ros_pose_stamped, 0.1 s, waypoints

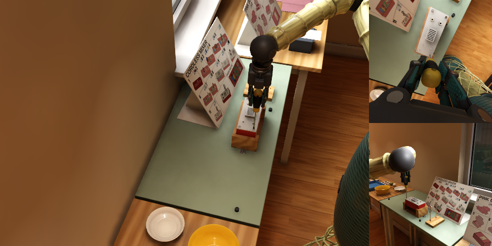R 552 -226 276, 0 -1 -100, -97 -24 1, 31. Base. Camera 286 888 1393, 31 -60 -74, -91 -42 -4
pose: {position: {x: 0.5518, y: -0.2265, z: 0.2756}, orientation: {x: 0.786, y: -0.618, z: 0.002, w: 0.006}}
gripper: {position: 0.0308}
base: {forward: 0.0000, left: 0.0000, turn_left: 0.000}

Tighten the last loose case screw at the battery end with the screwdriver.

pose: {position: {x: 0.5518, y: -0.2263, z: 0.2763}, orientation: {x: 0.781, y: -0.624, z: 0.002, w: 0.005}}
gripper: {position: 0.0215}
base: {forward: -0.0001, left: 0.0000, turn_left: 0.000}
